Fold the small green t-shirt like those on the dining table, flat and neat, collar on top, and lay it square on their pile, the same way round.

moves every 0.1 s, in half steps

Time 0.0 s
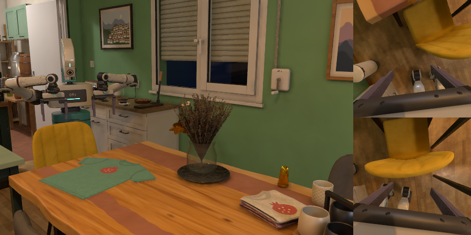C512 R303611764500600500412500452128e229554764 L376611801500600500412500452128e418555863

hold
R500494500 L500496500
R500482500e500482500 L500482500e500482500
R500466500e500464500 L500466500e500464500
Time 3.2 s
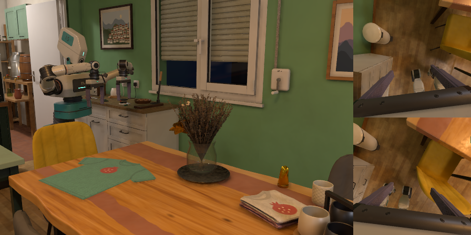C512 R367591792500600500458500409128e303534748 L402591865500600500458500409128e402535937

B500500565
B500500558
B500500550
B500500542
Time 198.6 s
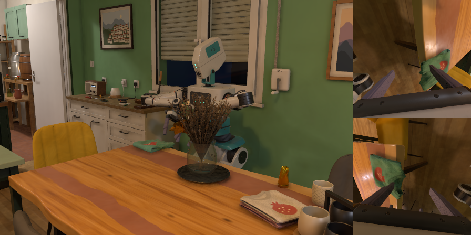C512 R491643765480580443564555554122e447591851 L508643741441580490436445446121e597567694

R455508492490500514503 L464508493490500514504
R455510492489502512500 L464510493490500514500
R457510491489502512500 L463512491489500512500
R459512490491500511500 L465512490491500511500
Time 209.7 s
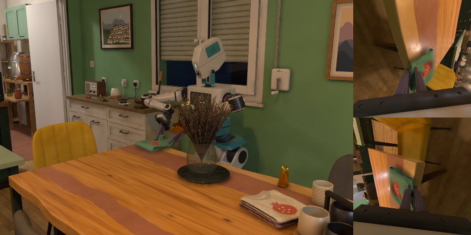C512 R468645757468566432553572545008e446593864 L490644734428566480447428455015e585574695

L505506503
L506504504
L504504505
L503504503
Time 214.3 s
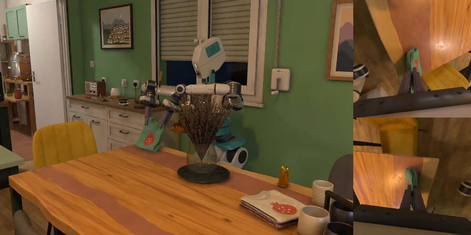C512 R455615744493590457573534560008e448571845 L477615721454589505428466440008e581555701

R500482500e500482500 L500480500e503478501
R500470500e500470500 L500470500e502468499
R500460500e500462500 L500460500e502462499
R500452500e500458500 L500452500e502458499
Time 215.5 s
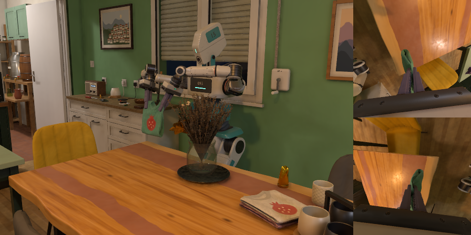C512 R455588744493590457573534560008e448544845 L477588721454589505428466440008e581528701

R502458499e500458500 L500458500e502456499
R500458500e501458502 L500460500e502456499
R500456500e501456502 L501458502e502458499
R500456500e501456502 L501456502e500458500
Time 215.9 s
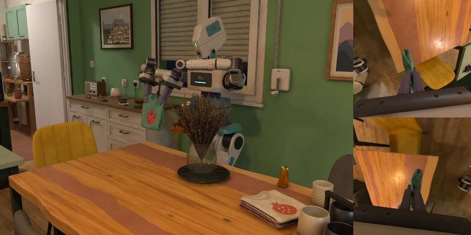C512 R455578743493590457573534560008e448534845 L477578721454589505428466440008e581519701

R500460500e500460500 L500458500e500458500
R500464500e499462503 L500462500e500460500
R500472500e499464503 L500472500e501464497
R501482502e499476503 L500482500e501474497
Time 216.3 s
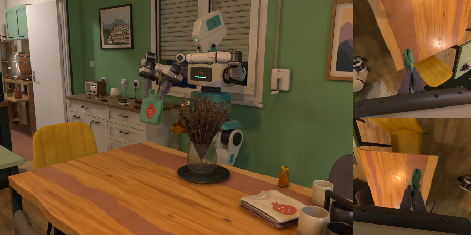C512 R455570744493590457573534560008e448526845 L477570721454589505428466440008e581510701

R500492500
hold
hold
hold
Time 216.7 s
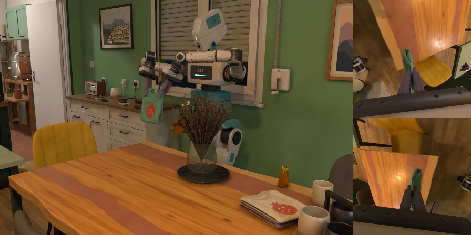C512 R455569744493590457573534560008e448525845 L477569721454589505428466440008e581509701

hold
hold
hold
hold
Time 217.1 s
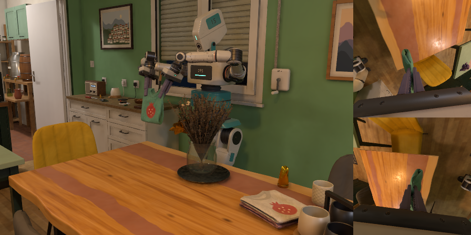C512 R455569743493590457573534560008e448525845 L477569721454589505428466440008e581509701

hold
hold
hold
hold
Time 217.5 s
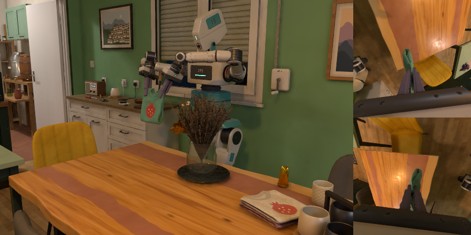C512 R455569743493590457573534560008e448524845 L477569721454589505428466440008e581508701

B500500505
B501500514
B501500523
L501500497 B501500532
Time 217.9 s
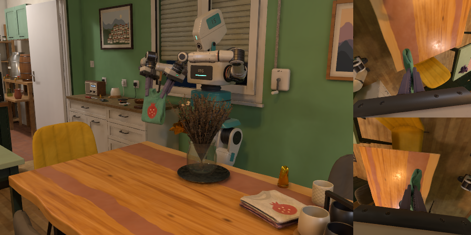C512 R457569740494590457571534562008e447525840 L480569718454589504429466438008e586508701

R502500499500498500500 B501500540
B501500548
R502500499 L502500499 B502500554
B502500561
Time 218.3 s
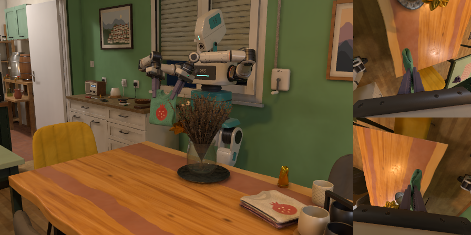C512 R471569723501590457560534572008e446525821 L497569705454589496440466428008e603509704

R501500497 B502500566
L502498499 B502500571
B503500574
L502500499500498500500 B503500577
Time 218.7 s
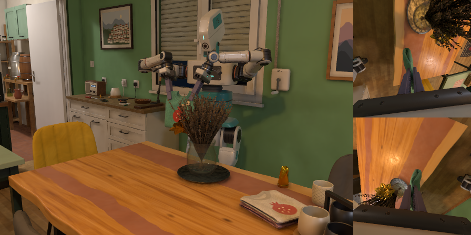C512 R495569703511590458543534584008e449525793 L524569690456589487457466417008e628509713

B503500579
B502501580
B502501579
B502500577
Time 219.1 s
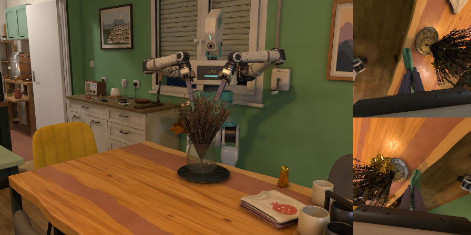C512 R527569687520590462521534592008e460525763 L558569682460589476479466408007e653509729

B503500574
B503500571
B502500566
L500498500 B501500561
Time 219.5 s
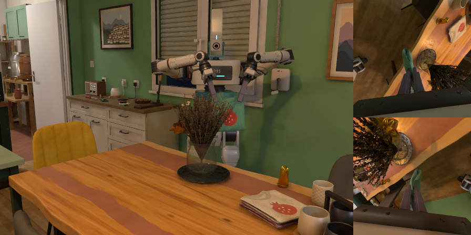C512 R554569680528590467503534594008e475525739 L586569681466589469498466406007e671509749

R499498503 L498498501 B502500554
B502500547
B501500540
B501500532
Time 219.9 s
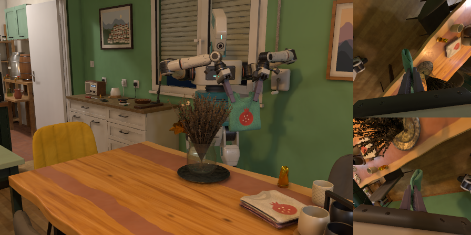C512 R579569679533590472486534593008e489525725 L610569685472589463514466407007e681509764

L498498501 B501500523
R497500499 L497500499 B500500514
R496500499 L497500499500500500500 B500500506
hold
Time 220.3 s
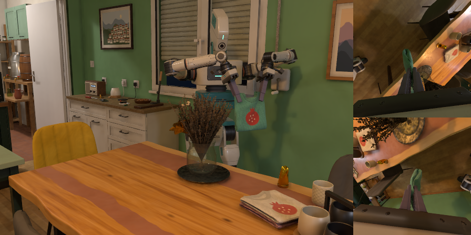C512 R586569679534590474481534592008e493525721 L616569687474589462519466408007e683509770

hold
hold
L500500500
hold
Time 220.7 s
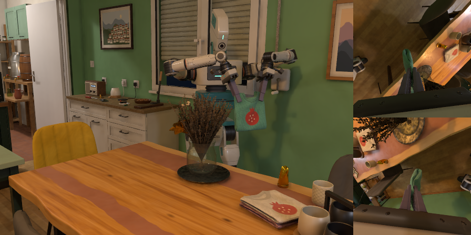C512 R585569679534590474481534592008e493525721 L616569687474589462519466408007e683509770

hold
hold
hold
hold
hold
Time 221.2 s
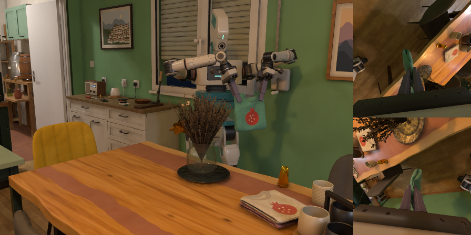C512 R585569679534590474481534592008e493525721 L616569687474589462519466408007e683509770

hold
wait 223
R499500498496502499500 L502498493496504499500
R501498496493506498500 L504498486491508499500
R502498493491510499500 L505498482489510499500
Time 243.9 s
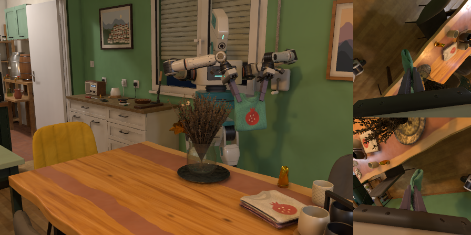C512 R586569678534589469485537592008e492525721 L617569685473587459514462409007e684509770

R501498491491512499500 L504498480489512499500
R502498493489514499500 L505498477489512499500
R501496491489516497500 L505498475489514499500
R503496491487516498500 L504498473487516500500
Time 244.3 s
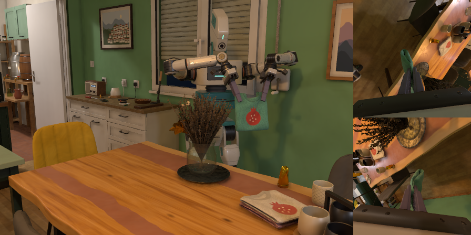C512 R586569677532586460495544590008e493524721 L617568681470584456506455411007e685512769

R503498491485516501500 L505498471485518501500
R503498491485518501500 L505496469485518499500
R505496490485518501500 L505496469485518501500
R503496489485518501500 L503496470485518501500
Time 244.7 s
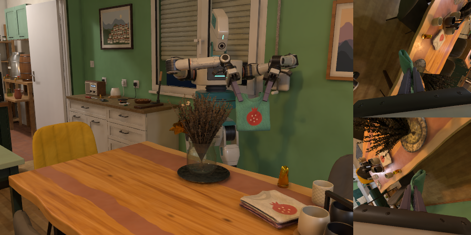C512 R587568674526581447506553584008e496522721 L618568674463580452493446416007e686516768

R505496490485518501500 L505498471485518501500
R505496490486518502500 L503498472486516502500
R505498490486518502500 L503498472486516502500
R505498490488518502500 L503496472486516502500
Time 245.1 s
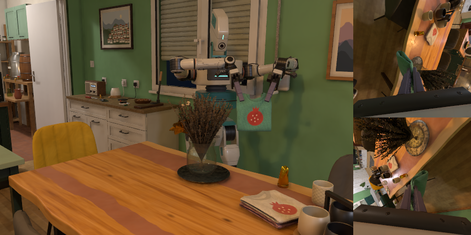C512 R588567672515574435518563576008e502521720 L619567667455573449482437425007e686522767

R504498492488516502500 L501498472486516502500
R504496492489514504500 L501498477489516504500
R504498492490514503500 L499498479490514503500
R504498492492512502500 L500498481490512503500
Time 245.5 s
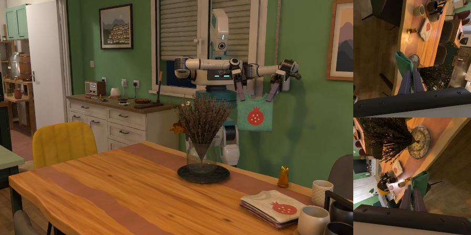C512 R589567670506569428525569568008e509520719 L620567662447568449476430432007e685527765

R504498494492510502500 L499498485492508502500
L501498491496504501500
hold
hold
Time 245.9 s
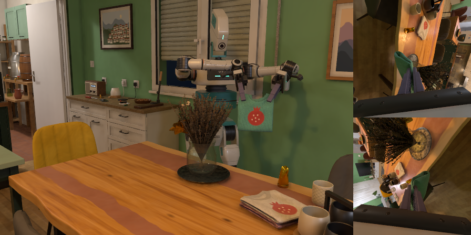C512 R590567670503567426526571566008e512519719 L620566660445566449474429435007e685529764

hold
L500500500
hold
hold
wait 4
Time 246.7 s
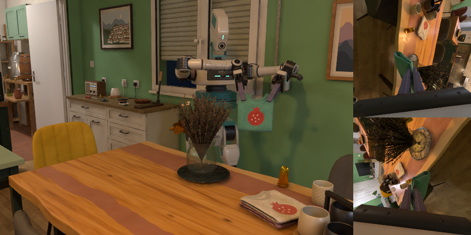C512 R590567670503567426526571566008e512519719 L620567660445566449474429435007e685529764

R496496499500496500500 L498496507499496498500
R492492501502490499500 L496494514501490497500
R490490501504486499500 L493490517504486499500
R489492499506484498500 L492490520506484498500
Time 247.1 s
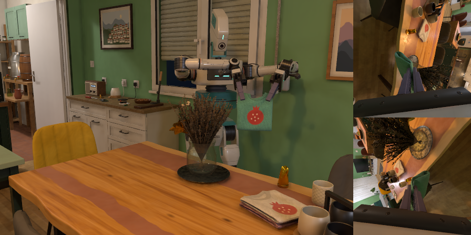C512 R588565670508569428522569569008e507519720 L619565662450568446478430432007e686526766

R489490499506482498500 L494490521506482498500e504462513
R488488502506480498500 L492490521506480500500
R488488502506478498500 L491488524506480500500
R487488500506476498500 L490488527506478498500
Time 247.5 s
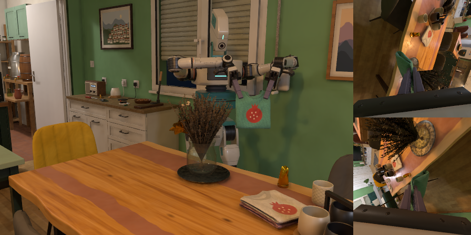C512 R586563670519571433513566574008e497520721 L617563667457570443487433427007e687518769

R487488500506476500500 L490486527508476499500
R488486502506476500500 L488486527508474499500
R489486499506474500500 L488488527508474499500
R489488499509474501500 L486488528509474501500
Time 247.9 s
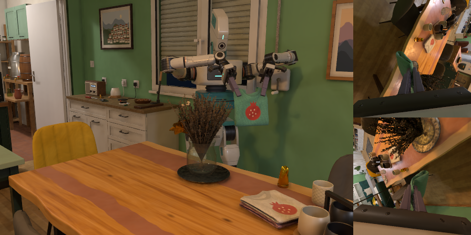C512 R583560670532575442497562578008e488521723 L615560673470574440502437422007e685510770

R490488501509474501500 L484488528509476501500
R490488501507474502500 L486486528507476502500
R492488501507476502500 L485486526507474502500
R492488501507478502500 L485488526507476502500
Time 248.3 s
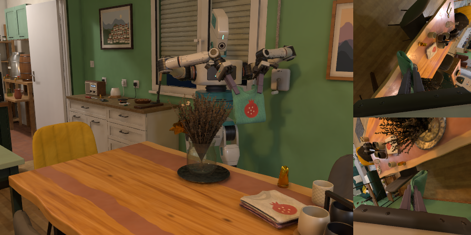C512 R581557670542578454481557580008e484522725 L611557679481577439518442420007e680503770

R492490502505478503500 L485490524507478502500e475468500
R494490502505478503500 L484490522508478504500
R494490500506480504500 L486490521508480504500
R496492499506482504500e503492501 L487490519505482503500
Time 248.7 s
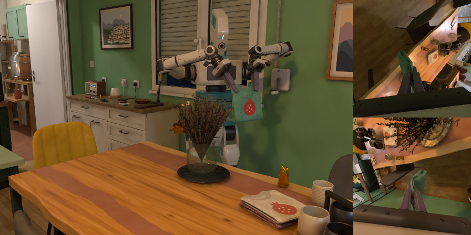C512 R579555670546581463469553579008e483522725 L608555684488580441531446422007e675497770

R498492501505484503500 L489490516503484501500
R499492503503488501500 L490492514503488501500
R499496503 L494496508503494501500
R500500500500498500500
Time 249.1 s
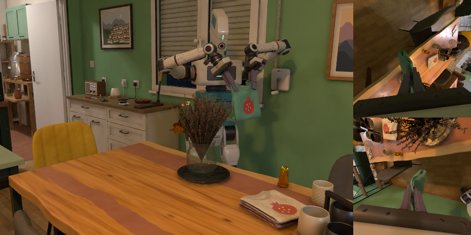C512 R579553670548582471460551577008e484521725 L606553687494581442540449424007e672494769

R500500500
hold
hold
R500494500e502496499 L500496500e500494500
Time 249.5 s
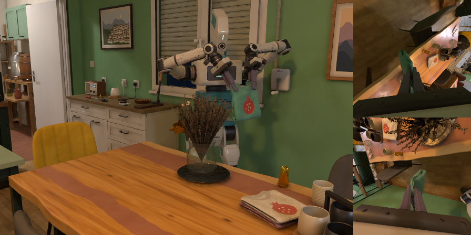C512 R579554670549582471460551576008e484521725 L606553687494581442540449424007e672494769

R500484500e502484499 L500484500e500482500
R500474500501498502500e502472499 L500472500e500470500
R501472502e502470499 L500472500e500470500
R501482502e500482500 L500484500e500482500
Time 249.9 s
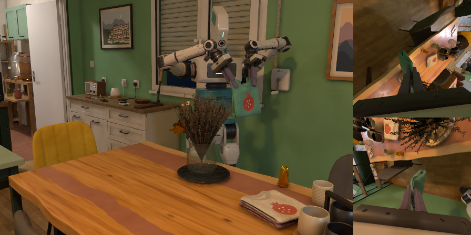C512 R579548671548583471459550576008e484516725 L606548687494581442540449424007e672489769

R500496500500500500500
hold
hold
hold
hold
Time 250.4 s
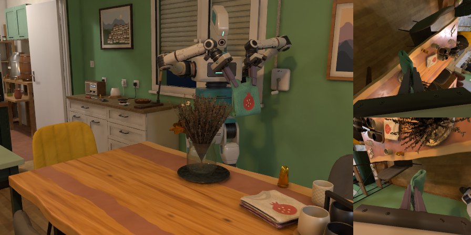C512 R579548671548583471459550576008e484516725 L606548687494581442540449424007e672488769

Re499490503
Re495468510
Re495450516
Re495448518
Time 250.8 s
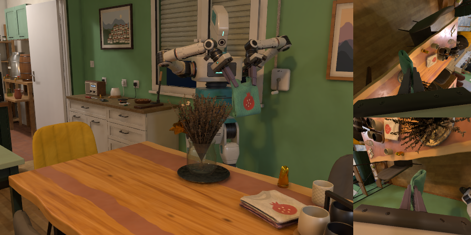C512 R579548670548583471459550576008e483510727 L606548687494581442540449424007e672488769

Re500448519
Re502448520
Re507448521
Re511450522
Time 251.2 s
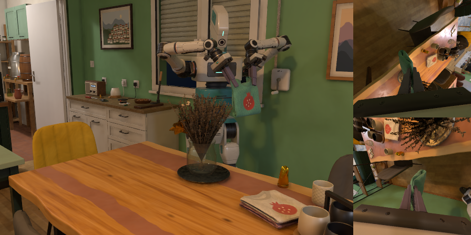C512 R579548670549583471459550576008e483498731 L606548687494581442540449424007e672488769

Re514452523
Re518450523
Re520452523
Re522456522
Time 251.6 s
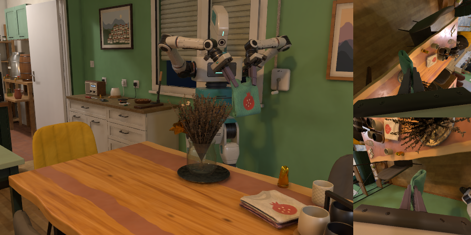C512 R579548670549583471459550576008e487487736 L606548687494581442540449424007e672488769

Re526458523
Re528460522
Re520472517
hold
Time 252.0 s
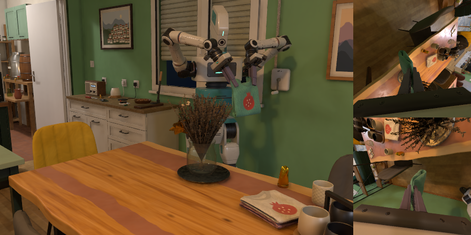C512 R579548670549583471459550576008e492479741 L606548687494581442540449424007e672488769

hold
hold
hold
B502500504
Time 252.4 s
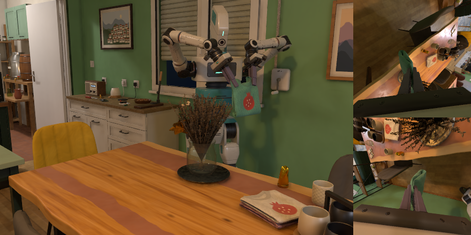C512 R579548670549583471459550576008e492479741 L606548687494581442540449424007e672488769

B509500516
B519501534
R505502496 L505502496501498502500 B528501549
B533501556
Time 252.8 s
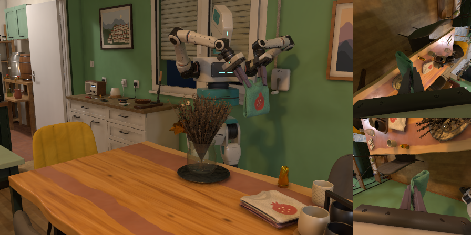C512 R594548665551583476452550572008e502479727 L620547684499581442547449428007e678488772

R504502499 B532502556
B527502549
B519501534
B509500516
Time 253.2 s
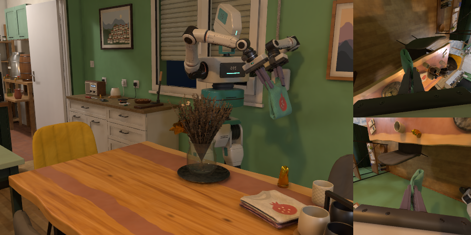C512 R623548658554583484442550564008e521479706 L644548681507581442558449436007e687488777

R492496501 L494498502499500498500 B505500503
B512500498
B524500499
B535500500
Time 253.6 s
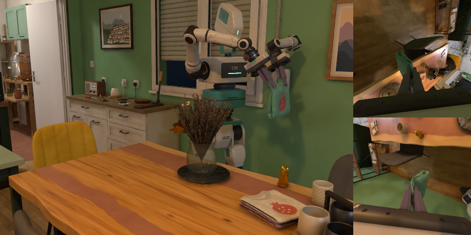C512 R623547654554582484442551564008e523479701 L645547677508581442557448436007e690488772

B544500500
B552500500
B558500500
B562500500
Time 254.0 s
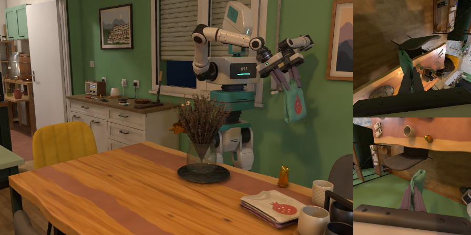C512 R635548630554583484442550564008e533479681 L657548653508581442557449436007e700488752

B564500500
B564500500
B562500500
B559500500
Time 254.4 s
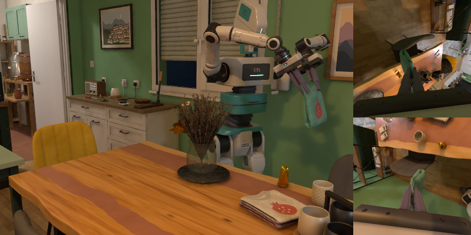C512 R648548604554583484442550564008e546479655 L670548627508581442557449436007e712488726

B554500500
B547500500
B538500500
B528500500
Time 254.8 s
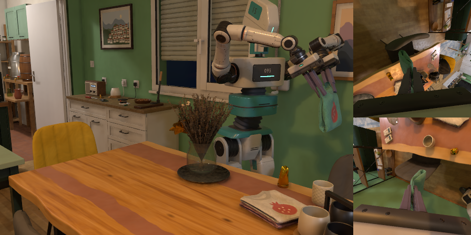C512 R657548586554583484442550564008e555479636 L679548609508581442557449436007e722488707

B518500500
hold
hold
hold
